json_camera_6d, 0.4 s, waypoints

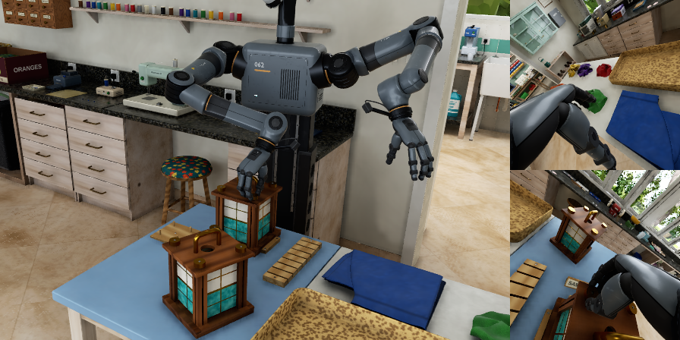R -5 72 1493, -2 92 38, -72 25 -64, 18, tips 16 29 123, 25 66 125, 6 62 123, -14 42 56. L 414 -7 1360, -3 92 38, -43 -36 83, 96, tips 17 13 122, 29 -106 123, 6 -107 125, -18 -107 121. Base. Camera 824, 3 -93 -37
{"right": {"position": [-0.005, 0.072, 1.493], "rotation": [0.691, 0.289, -0.662, -0.722, 0.252, -0.644], "gripper": 0.018, "thumb": [0.016, 0.029, 0.123], "index": [0.025, 0.066, 0.125], "middle": [0.006, 0.062, 0.123], "ring": [-0.014, 0.042, 0.056]}, "left": {"position": [0.414, -0.007, 1.360], "rotation": [-0.905, 0.136, -0.404, -0.425, -0.357, 0.832], "gripper": 0.096, "thumb": [0.017, 0.013, 0.122], "index": [0.029, -0.106, 0.123], "middle": [0.006, -0.107, 0.125], "ring": [-0.018, -0.107, 0.121]}, "base": [0.000, 0.000, 0.000]}

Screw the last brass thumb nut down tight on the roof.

{"right": {"position": [-0.003, 0.073, 1.493], "rotation": [0.759, 0.268, -0.594, -0.650, 0.259, -0.714], "gripper": 0.019, "thumb": [0.016, 0.028, 0.123], "index": [0.025, 0.066, 0.124], "middle": [0.006, 0.063, 0.123], "ring": [-0.013, 0.043, 0.056]}, "left": {"position": [0.415, -0.006, 1.360], "rotation": [-0.904, 0.135, -0.404, -0.425, -0.358, 0.831], "gripper": 0.096, "thumb": [0.017, 0.013, 0.122], "index": [0.029, -0.106, 0.124], "middle": [0.006, -0.107, 0.125], "ring": [-0.018, -0.107, 0.121]}, "base": [0.000, 0.000, 0.000]}
